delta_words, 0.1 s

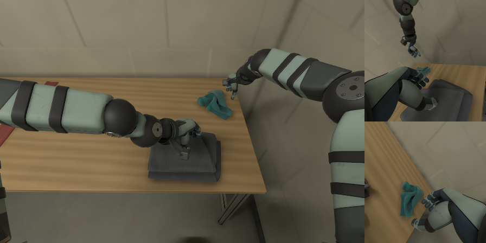R 202 461 560, 1 100 -1, -9 1 100, 39, tips 12 14 105, 18 65 105, 3 66 105, -11 66 102. L 32 439 299, 30 95 -2, -49 14 -86, 40, tips 12 -13 105, 18 -65 105, 3 -66 105, -11 -66 102. Base. Head 0 49. Camera 690, 0 75 66, 100 0 0

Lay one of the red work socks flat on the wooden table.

R right 0 close 1t500500500i500500500m500500500r500500500 L left 39 down 5 away 4 tipnear 1 ccw 5 tipleft 7 open 1t500500500i500501500r500500500 B500500500
